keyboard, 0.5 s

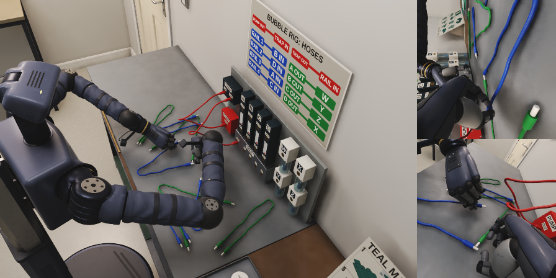R -55 1114 1002, -15 99 -5, -25 1 97, 11, tips 17 28 106, 18 66 107, 6 43 74, -10 40 66, -22 39 60. L -151 1123 1085, 58 68 44, -60 0 80, 0, tips 16 -36 124, 16 -58 125, 7 -45 63, -10 -43 56, -22 -42 51. Base. Camera 1157, 0 71 71, 100 0 0

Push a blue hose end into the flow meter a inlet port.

R> a2 f5 w2 thumb 0 1 0 L> x1
